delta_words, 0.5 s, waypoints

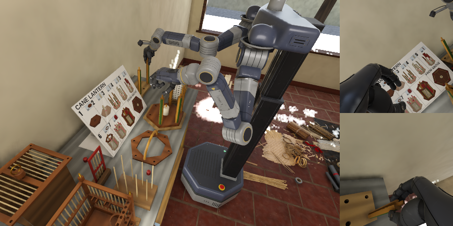R -102 537 1144, 0 100 0, -48 0 88, 14, tips 15 33 124, 24 63 125, 7 61 125, -10 42 56, -22 41 51. L -5 399 613, -32 93 19, 81 37 -45, 32, tips 15 -23 124, 24 -70 125, 6 -70 126, -10 -40 66, -22 -39 60. Base. Camera 735, 6 65 76, 100 -9 0

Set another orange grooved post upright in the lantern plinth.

R right 13 up 33 near 44 ccw 15 close 14t501509498i499494498m500496498r500500499l501499501 L right 1 tipaway 0 open 1t500500500i500500500m500500500l500500499 B500500500
